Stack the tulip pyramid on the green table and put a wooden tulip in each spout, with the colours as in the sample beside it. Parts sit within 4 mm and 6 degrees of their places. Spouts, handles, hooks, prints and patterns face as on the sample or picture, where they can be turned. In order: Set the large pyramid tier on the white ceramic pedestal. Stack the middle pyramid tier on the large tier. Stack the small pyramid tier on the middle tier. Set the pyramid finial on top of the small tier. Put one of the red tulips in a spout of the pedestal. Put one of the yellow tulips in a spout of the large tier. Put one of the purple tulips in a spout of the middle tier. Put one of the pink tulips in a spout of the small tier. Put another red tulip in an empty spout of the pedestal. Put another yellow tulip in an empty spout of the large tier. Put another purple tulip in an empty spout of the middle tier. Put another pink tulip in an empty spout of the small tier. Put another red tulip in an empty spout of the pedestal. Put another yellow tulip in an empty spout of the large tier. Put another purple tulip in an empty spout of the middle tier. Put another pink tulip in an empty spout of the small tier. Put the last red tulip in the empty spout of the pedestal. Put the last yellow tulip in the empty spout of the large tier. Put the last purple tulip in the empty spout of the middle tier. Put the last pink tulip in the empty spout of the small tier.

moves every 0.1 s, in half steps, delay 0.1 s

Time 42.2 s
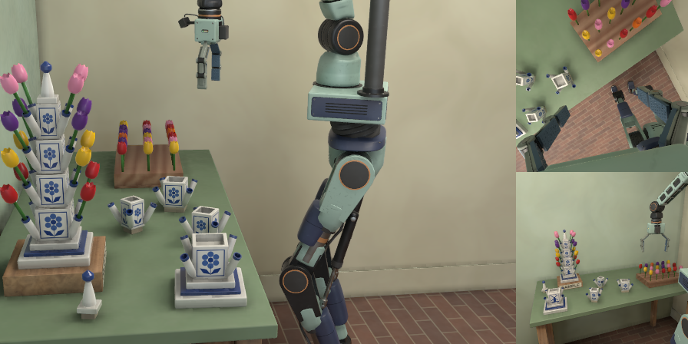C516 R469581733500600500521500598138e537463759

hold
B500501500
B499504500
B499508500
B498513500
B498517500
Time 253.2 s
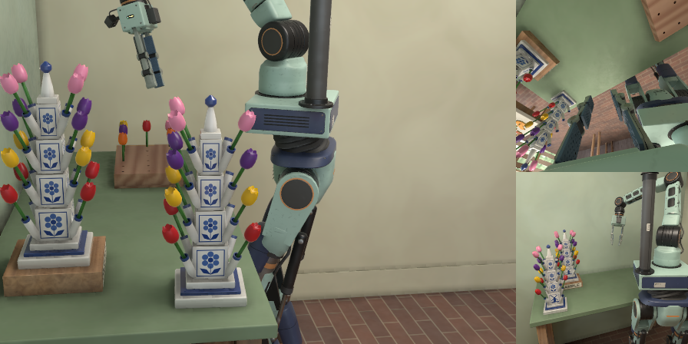C516 R437569679526595481521513597042e473477754

R481528608505492503500e526506547
R482528607504492505500e525508544
R484526605504492505500e525510541
R481526608505492503500e523512540
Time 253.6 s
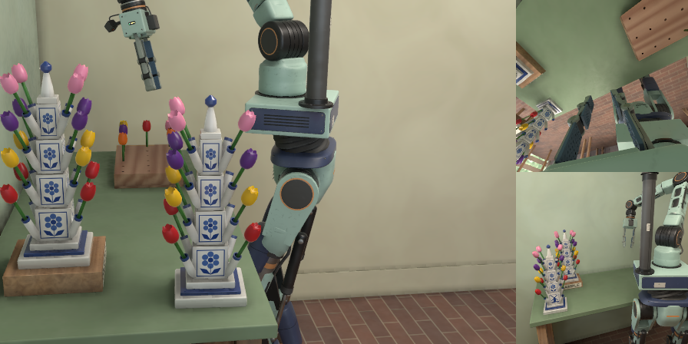C516 R433575700525596484515512598042e479479765

R481528608505492503500e521516541
R481528606504492505500e520516538
R481526606504492505500e519516535
R481526606505492503500e517520536
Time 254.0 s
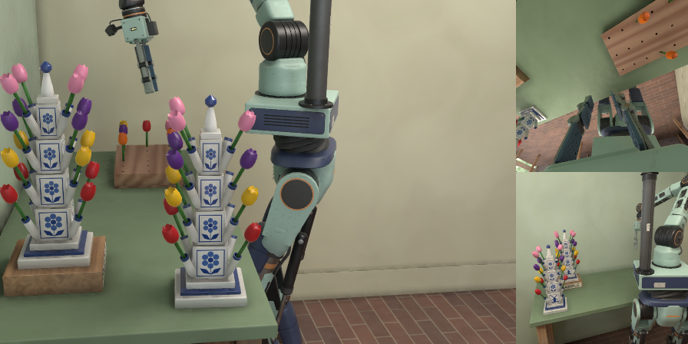C516 R429581726522597488508510599042e484482774

R481526606505490503500e515522535
R481526606505490503500e515522532
R481526606505492506500e515522532
R481528608505492506500e512524532
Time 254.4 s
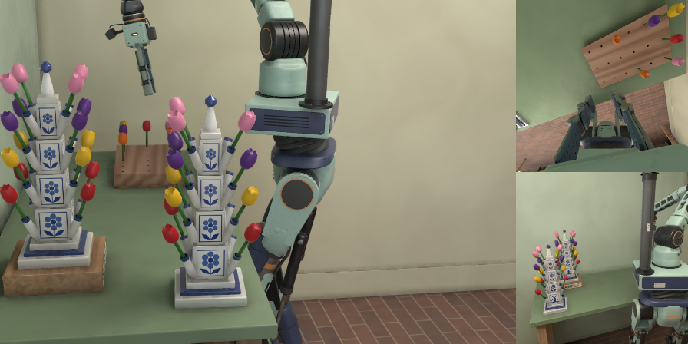C516 R424587750520598492501508600042e487487782

R481528608505492503500e508528530
R480528607505492503500e504530529
R481528606505492503500e505530528
R482530604505492503500e504532527
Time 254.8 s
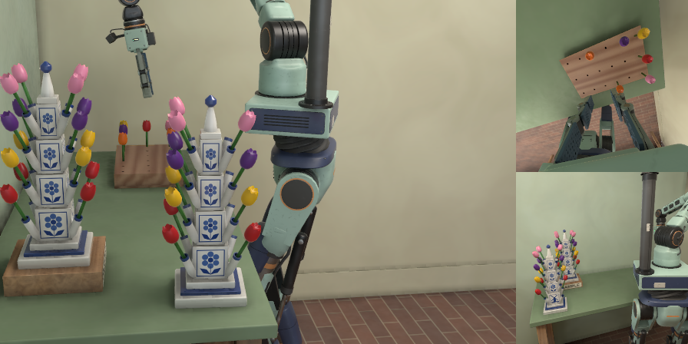C516 R420593773518598496495505600042e489494790

R482532604505492503500e499536526
R482536604505490503500e497538525
R481542601504490505500e495542525
R483554585504492505500e491544523
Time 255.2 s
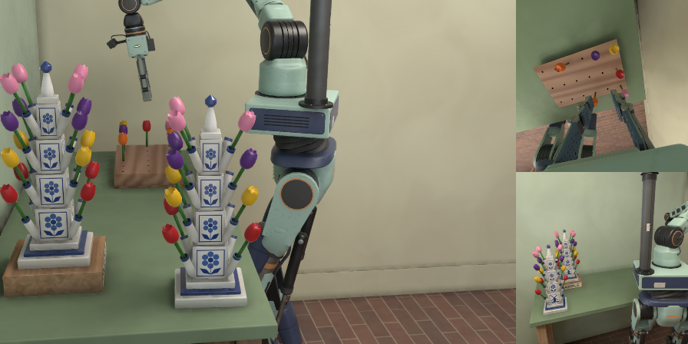C516 R416601796516599499488503599042e489502796

R486562566505494503500e488544518
R490556539505496503500e489534512
R493540517e494522508
R498520503
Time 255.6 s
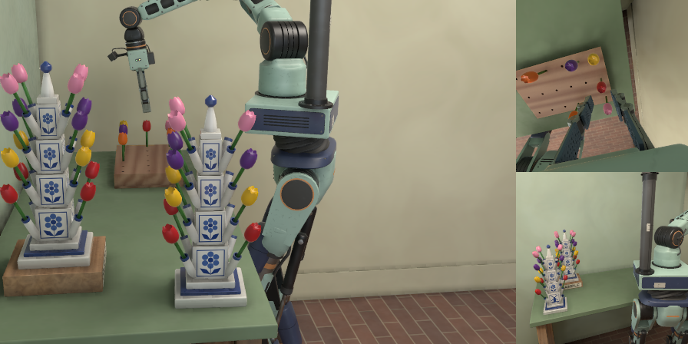C516 R414613809514599501484501599042e486512800

hold
hold
hold
R500500500
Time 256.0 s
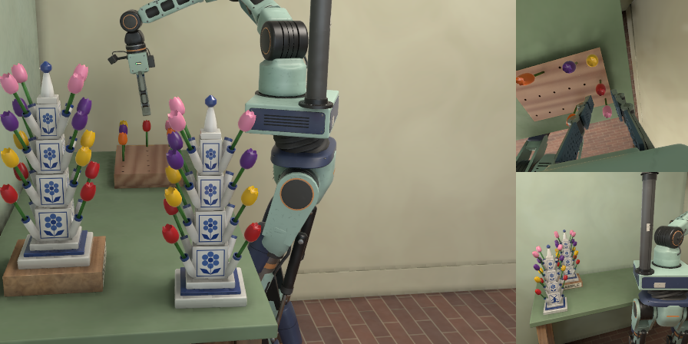C516 R414614809513599502484500599042e486513801

hold
R500508500
R500524500
R500540500
R500552500
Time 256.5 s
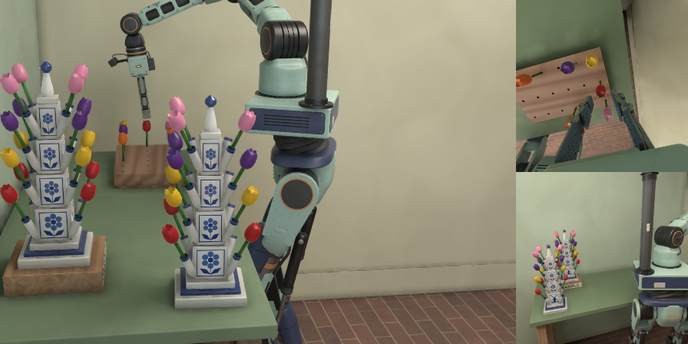C516 R414617809513599502484500599042e485514801

R501550498
R499540497e493526507
R500524500
hold
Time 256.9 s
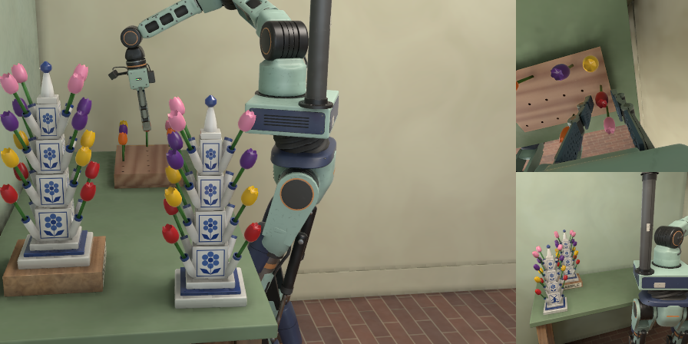C516 R414628809514599502484500599042e483520802

hold
R500500500500500500460
R500500500500500500460
R500500500500500500460
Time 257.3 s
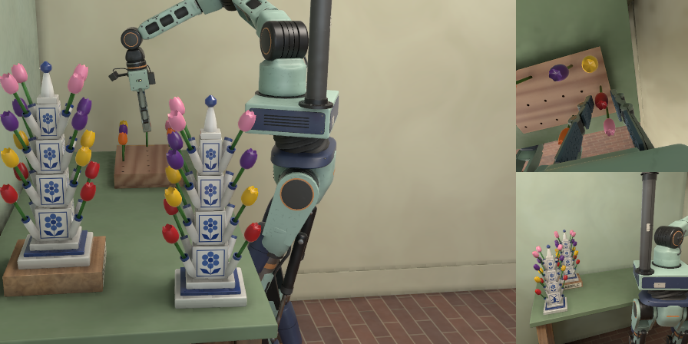C516 R414628809513599502484500599036e483520802

hold
hold
hold
hold
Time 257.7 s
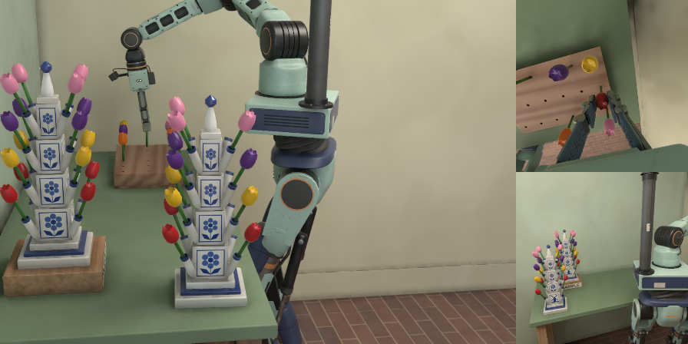C516 R414628809513599502484500599025e483520802

hold
R500482500
R500460500
R500432500
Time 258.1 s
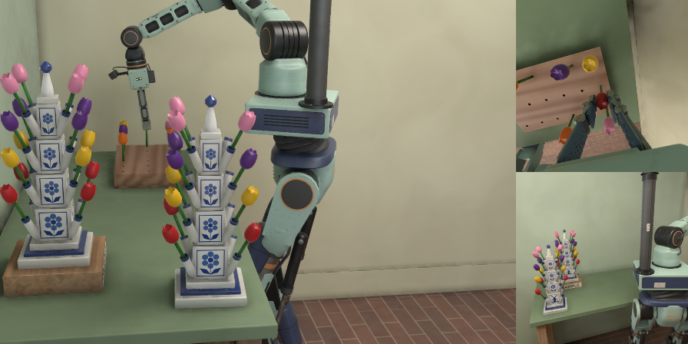C516 R414627809513599502484500599025e484520802

R502416494500498500500e518456488
R508416471497496501500e525452488
R516430448497492501500e529450486
R523450424496488502500e530452484
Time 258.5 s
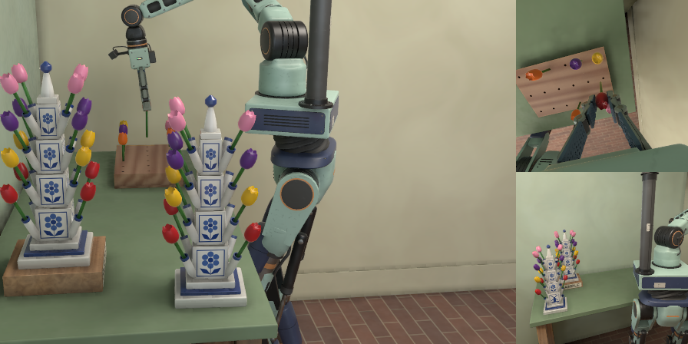C516 R415609805512599502482501598025e488510800

R528466406496486502500e530456484
R530478397495484504500
R531484395493484503500
R530488397493484503500e516472484
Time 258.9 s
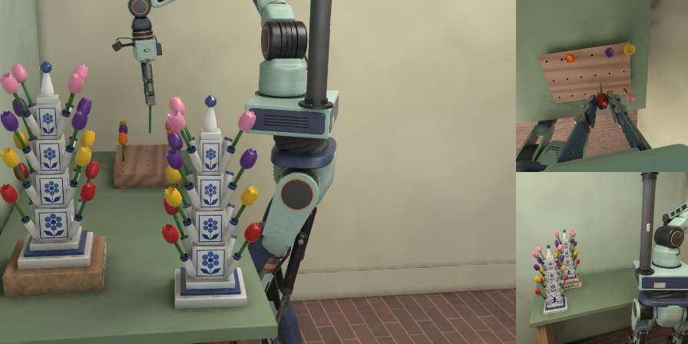C516 R421601784509600501471502596025e494499796

R530490397493484503500e512476486
R531492395495484504500e507476483
R529492394495484504500e502476482
R528492396495484504500e498480482
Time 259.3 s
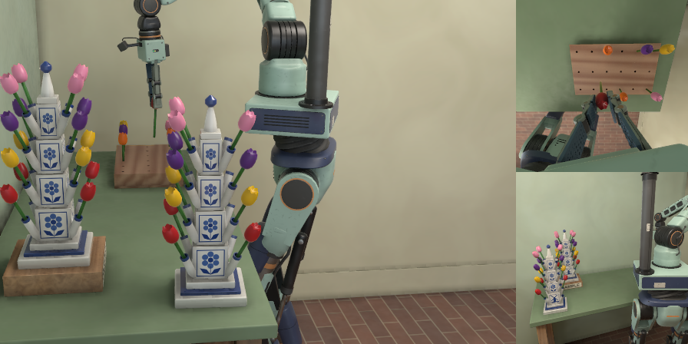C516 R428599761506600499459503591025e497492792

R529492394495484504500e494480481
R532492393495484504500e489480478
R532492393495484504500e484482474
R531494395495484504500e479484474
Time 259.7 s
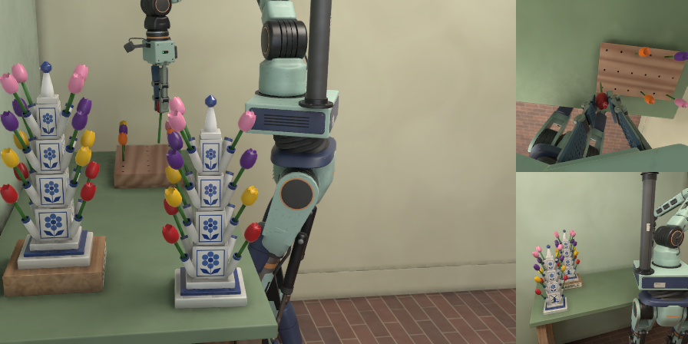C516 R435597739503600498448504585025e496487786

R529492394495484504500e474484470
R528492396495484504500e471482465
R531492395495484504500e466482462
R532492393497484505500e463482458
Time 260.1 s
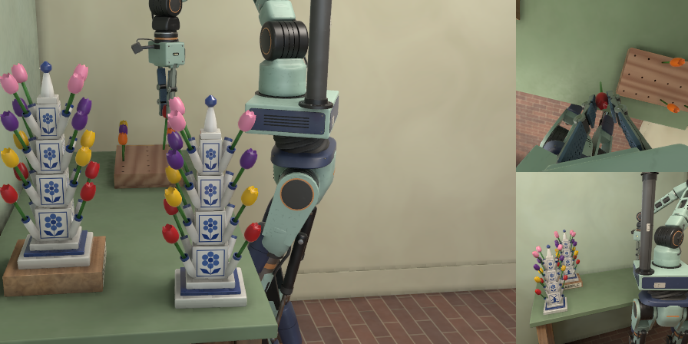C516 R442596716501600496438504579025e490483779

R532494393497484505500
R531494398497484505500
R534494397494484505500
R537494397494484505500
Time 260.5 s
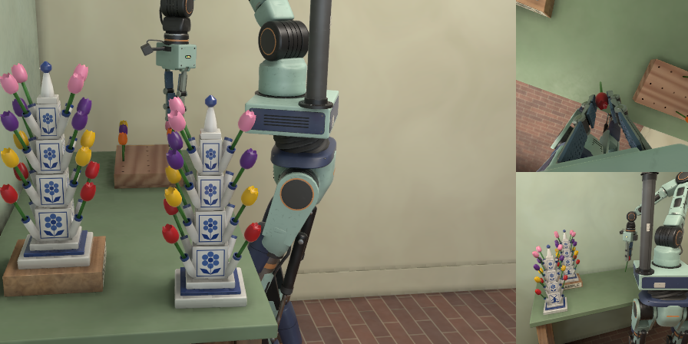C516 R449594692497600494429502570025e482478766

R540494399495484507500e470484431
R542496400495484507500
R546498401495484507500
R550500403494484508500
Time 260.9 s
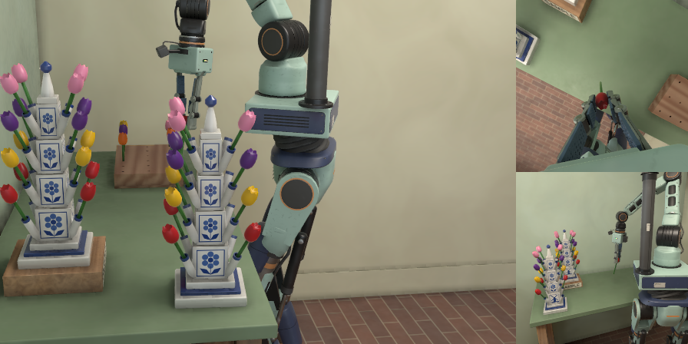C516 R458594671493599491421500561025e476473749

R554500404496482509500
R555500406496482509500e500490412
R553500405496484509500e500496412
R555502406496484509500e502502412
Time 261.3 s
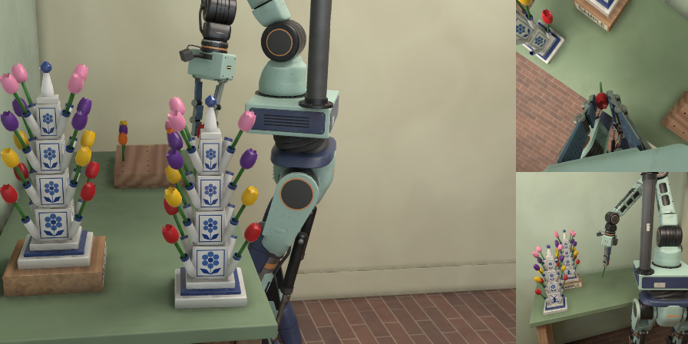C516 R470594649487598487414495550025e476470729

R556502405496484509500e501506411
R557502406496484509500e501512411
R557502406496484509500e499518410
R556504405497482512500e502526409
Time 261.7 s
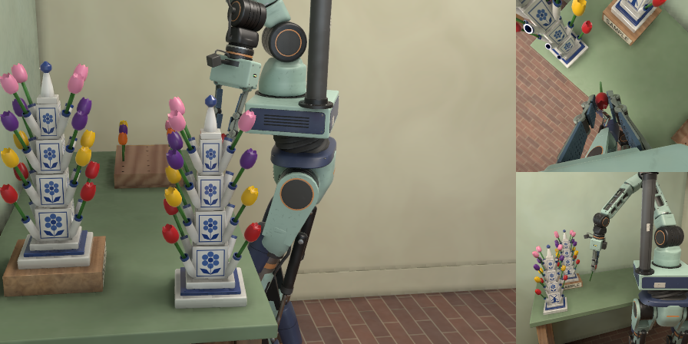C516 R482594629481597484409489540025e476471709

R556506405497482512500e504532406
R554510404498484511500
R548516405498484511500
R537530411498486511500
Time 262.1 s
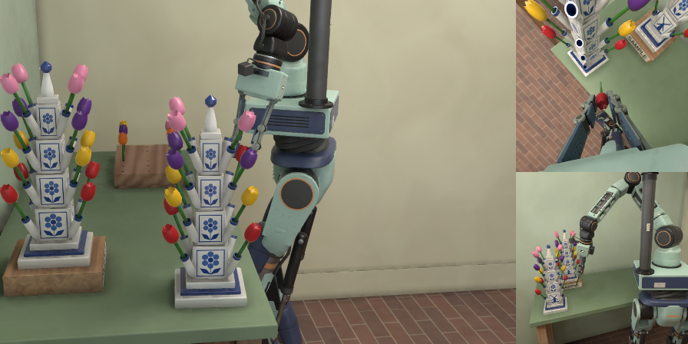C516 R494596608475595480406482529025e477478688

R523540424499488509500
R508538450498490506500
R498532472
R495516489
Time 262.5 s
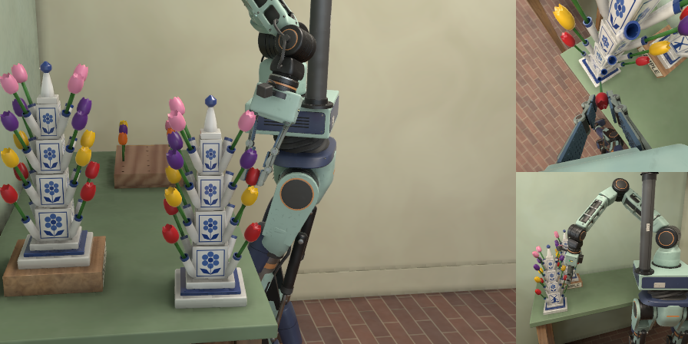C516 R498604594471593478405476521025e480488671

hold
hold
hold
R497510498499500502500
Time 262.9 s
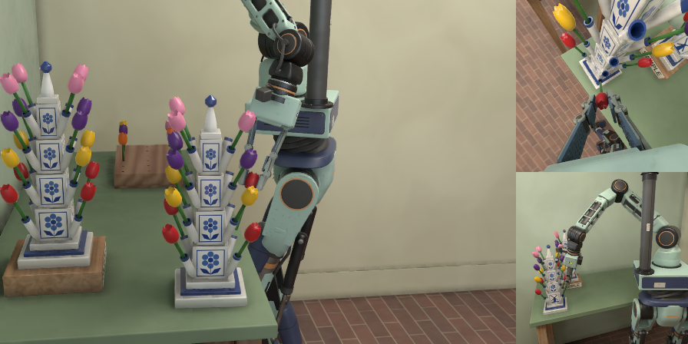C516 R498605593472593477405476521025e479490669

R495518494e496516488
R494522491e495518487
R492520490e495516487
R491524489e496518485
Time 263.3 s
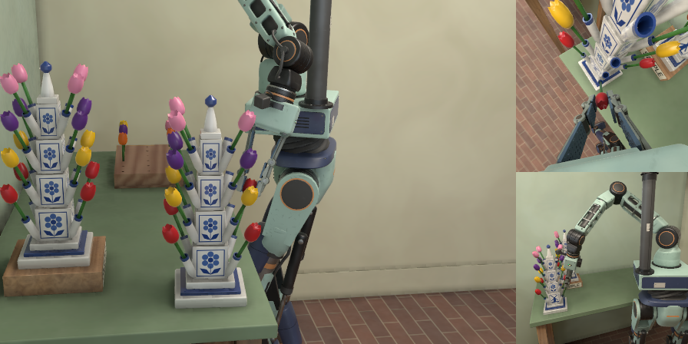C516 R497609592471593477405476522025e479492667

R491530489e496522485
R491530489e496522485
R490524490e496518488
R495512494e497510493
